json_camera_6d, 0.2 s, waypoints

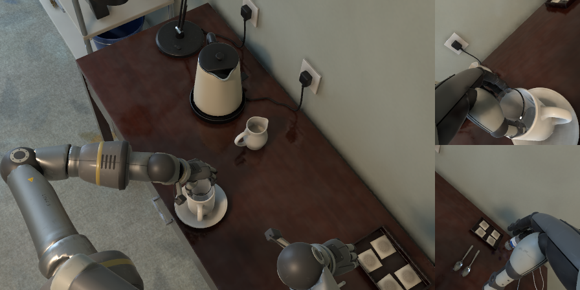R 204 229 996, -1 52 86, 85 -45 28, 81, tips 13 -10 103, 18 89 104, 3 90 105, -11 90 102, -24 88 86. L -44 114 1383, 1 54 84, -85 45 -28, 54, tips 13 -7 105, 18 -72 105, 3 -74 105, -11 -69 102, -24 -68 91. Camera 1369, 1 -52 -86
{"right": {"position": [0.204, 0.229, 0.996], "rotation": [-0.530, -0.729, 0.433, 0.848, -0.447, 0.284], "gripper": 0.081, "thumb": [0.013, -0.010, 0.103], "index": [0.018, 0.089, 0.104], "middle": [0.003, 0.090, 0.105], "ring": [-0.011, 0.090, 0.102], "little": [-0.024, 0.088, 0.086]}, "left": {"position": [-0.044, 0.114, 1.383], "rotation": [0.529, 0.714, -0.458, -0.848, 0.450, -0.280], "gripper": 0.054, "thumb": [0.013, -0.007, 0.105], "index": [0.018, -0.072, 0.105], "middle": [0.003, -0.074, 0.105], "ring": [-0.011, -0.069, 0.102], "little": [-0.024, -0.068, 0.091]}}

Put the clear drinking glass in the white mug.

{"right": {"position": [0.204, 0.229, 0.997], "rotation": [-0.530, -0.729, 0.433, 0.848, -0.447, 0.284], "gripper": 0.081, "thumb": [0.013, -0.010, 0.103], "index": [0.018, 0.089, 0.104], "middle": [0.003, 0.090, 0.105], "ring": [-0.011, 0.090, 0.102], "little": [-0.024, 0.088, 0.086]}, "left": {"position": [-0.043, 0.115, 1.386], "rotation": [0.529, 0.714, -0.458, -0.848, 0.450, -0.279], "gripper": 0.055, "thumb": [0.013, -0.007, 0.105], "index": [0.017, -0.073, 0.105], "middle": [0.003, -0.075, 0.105], "ring": [-0.010, -0.070, 0.102], "little": [-0.023, -0.069, 0.091]}}
